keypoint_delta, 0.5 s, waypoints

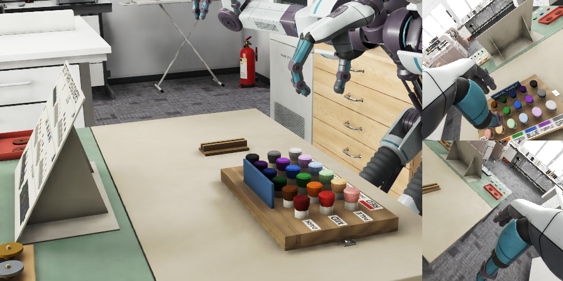R 19 210 2046, 0 100 0, -83 0 -55, 119, tips 21 -14 152, 30 130 154, 6 130 155. L 210 276 1221, -7 100 -4, 94 8 32, 59, tips 21 -18 153, 34 -98 154, 9 -98 154. Base. Camera 1366, -1 30 95, 100 4 0

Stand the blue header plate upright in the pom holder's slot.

done
